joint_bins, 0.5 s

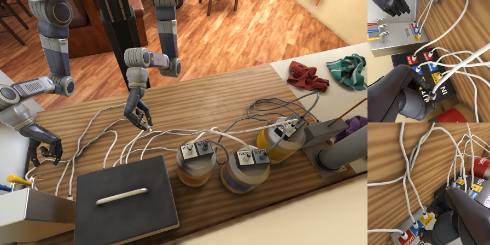R joints 45 32 -24 97 41 -92 -123, 549 -342 127, 74 -31 -59, 0 88 -47, 21, tips 15 22 124, 15 72 125, 7 43 74, -10 41 66, -21 39 59. L joints -15 25 -21 108 -7 -81 -53, 522 16 159, 67 38 -64, -38 91 14, 3, tips 14 -34 124, 16 -59 125, 7 -45 62, -10 -43 56, -22 -41 51. Torso joints 565. Base. Camera 883 49 736, -50 15 -85, 28 96 0

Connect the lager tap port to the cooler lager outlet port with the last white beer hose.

128 128 128 128 128 128 128 56 128 128 128 128 128 128 128 128 128 128 128 128 128 128 128 129 189 133 63 200 132 71 0 128 128 128 128 128 128 128 128 128 128 128 128 128 128 128 128 128 128 128
